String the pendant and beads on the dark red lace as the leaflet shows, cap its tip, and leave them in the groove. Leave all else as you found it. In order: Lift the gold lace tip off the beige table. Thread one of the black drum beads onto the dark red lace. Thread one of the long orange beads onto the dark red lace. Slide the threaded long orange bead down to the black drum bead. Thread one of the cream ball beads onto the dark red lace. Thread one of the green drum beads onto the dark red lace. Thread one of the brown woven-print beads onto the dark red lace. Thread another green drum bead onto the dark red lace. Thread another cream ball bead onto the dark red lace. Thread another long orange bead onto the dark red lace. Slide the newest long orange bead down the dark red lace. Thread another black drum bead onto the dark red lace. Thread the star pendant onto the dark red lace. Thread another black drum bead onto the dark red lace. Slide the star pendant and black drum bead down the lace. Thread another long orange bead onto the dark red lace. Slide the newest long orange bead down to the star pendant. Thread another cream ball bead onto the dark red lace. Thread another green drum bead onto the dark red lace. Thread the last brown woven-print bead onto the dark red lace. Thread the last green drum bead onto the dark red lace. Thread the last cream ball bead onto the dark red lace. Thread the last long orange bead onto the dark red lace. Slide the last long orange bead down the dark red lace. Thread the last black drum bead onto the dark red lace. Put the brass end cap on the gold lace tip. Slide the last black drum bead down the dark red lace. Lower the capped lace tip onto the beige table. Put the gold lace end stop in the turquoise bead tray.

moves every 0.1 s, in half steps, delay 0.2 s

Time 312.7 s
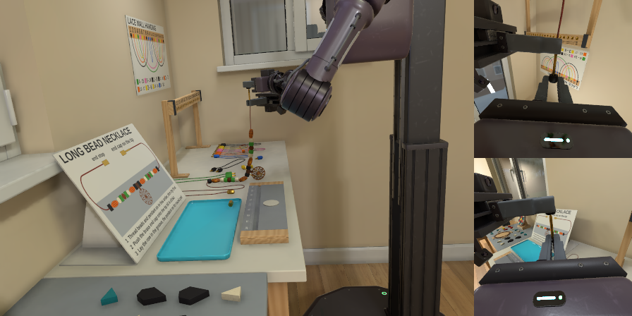C514 R508533580422500437437501578004e622489648 L508517583436500577423500436017e537520455

hold
hold
hold
L502504498
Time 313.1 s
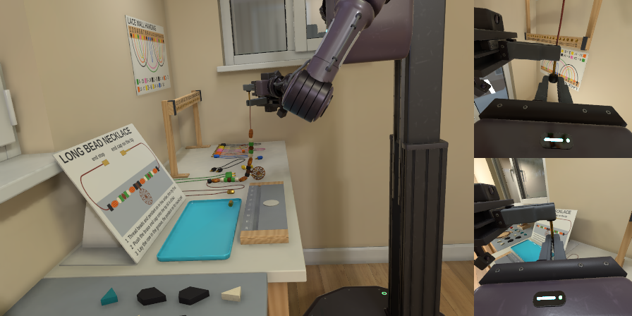C514 R508533580422500437437501578004e622489648 L508520583436500577423500436017e538520455

L502508498
L504510498
L504510498500500500510e496498500
L502506498500500500506
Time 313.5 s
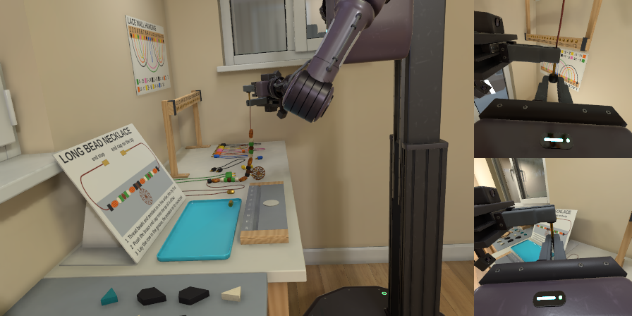C514 R508533580422500437437501578004e622489648 L508521583436500577423500436017e538520455

hold
hold
hold
hold
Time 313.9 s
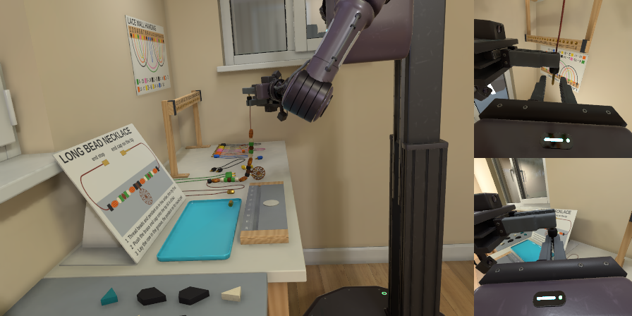C514 R508533580422500437437501578004e622489648 L508522583436500577423500436027e537520455

hold
hold
hold
L511498489498502500500
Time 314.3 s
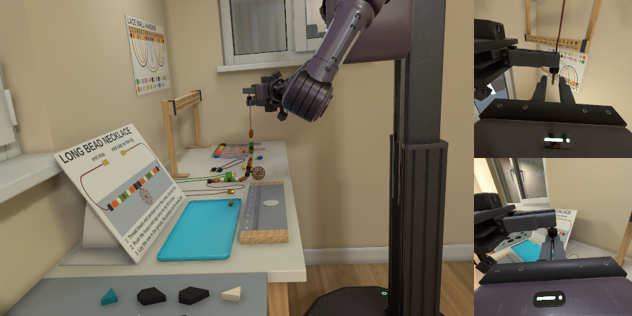C514 R508533580422500437437501578004e622489648 L508522583436500577423500436023e537520455

L518502478494504499500
L523510464485506495500
L521522452477508492500
L505544449469512491500
